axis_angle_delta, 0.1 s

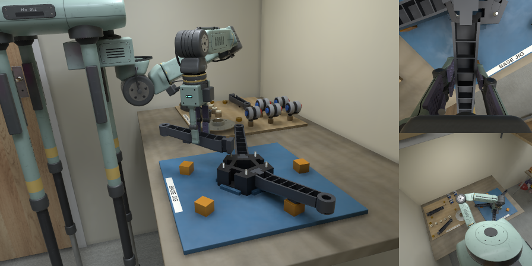R 365 -315 127, 1 1 -100, -62 -78 -1, 34. Base. Camera 181 -1066 419, 23 91 -35, 96 -26 -6

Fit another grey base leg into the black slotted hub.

position: -1.1 -1.6 -0.9; rotation: -0.19 0.33 0.92 1.8; gripper: 0.0
base: 0.0 0.0 0.0
